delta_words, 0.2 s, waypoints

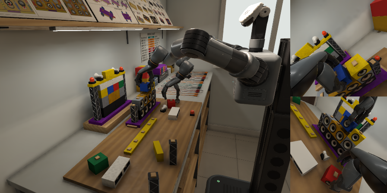R 157 415 1127, 0 100 -1, -100 0 2, 63, tips 16 7 124, 27 86 125, 6 86 125, -16 86 121. L -11 304 1072, 0 100 0, 92 0 -40, 45, tips 17 -15 123, 26 -76 125, 6 -76 125, -15 -76 121. Base. Camera 508, -2 34 94, 100 5 0

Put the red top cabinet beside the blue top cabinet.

R right 1 down 12 tipaway 1 open 1t500500500i500500500m500500500r500500500 L right 2 down 2 away 5 tipaway 0 close 15t502481497i499511499m500506499r500502500 B500500500
